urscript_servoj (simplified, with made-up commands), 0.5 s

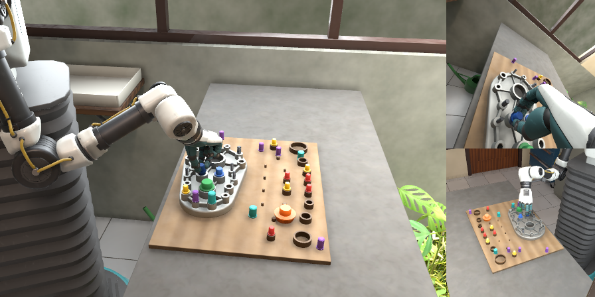R joints 5 7 111 32 -83 -35, 443 -181 78, 4 4 -100, 74 67 5, 9, tips 14 34 124, 24 58 125, 6 58 125, -10 43 56, -22 41 51. Torso joints 418. Base. Camera 205 -1111 687, 26 82 -50, 95 -30 0
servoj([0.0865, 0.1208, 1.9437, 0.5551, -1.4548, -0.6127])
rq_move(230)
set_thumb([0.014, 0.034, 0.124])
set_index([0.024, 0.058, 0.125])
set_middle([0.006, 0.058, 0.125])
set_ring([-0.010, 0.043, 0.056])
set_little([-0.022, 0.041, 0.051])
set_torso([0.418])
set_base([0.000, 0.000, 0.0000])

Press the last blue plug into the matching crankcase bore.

servoj([0.0728, 0.1144, 1.8874, 0.5544, -1.3981, -0.6489])
rq_move(255)
set_thumb([0.015, 0.048, 0.119])
set_index([0.023, 0.051, 0.123])
set_middle([0.006, 0.051, 0.122])
set_little([-0.021, 0.041, 0.051])
set_base([0.000, 0.000, -0.0002])
